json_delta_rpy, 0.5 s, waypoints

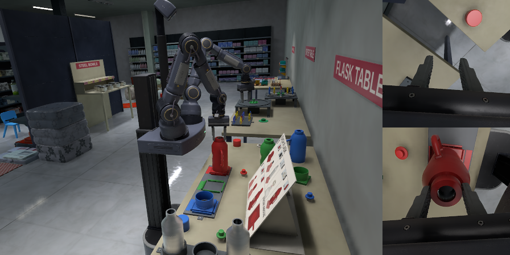R 300 -92 209, 0 -1 -100, -98 -18 1, 48. L 389 418 306, 0 0 -100, -82 -57 0, 41. Base. Camera 572 -1365 690, -30 90 -30, 95 30 -6

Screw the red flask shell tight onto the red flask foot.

{"right": {"position": {"x": 0.4, "y": -0.1, "z": -0.3}, "rotation": {"roll": 0.0, "pitch": 0.1, "yaw": 0.0}, "grip": 0.39}, "left": {"rotation": {"roll": 0.1, "pitch": 0.0, "yaw": 0.0}}, "base": {"forward": 0.0, "left": 0.2, "turn_left": 0.0}}
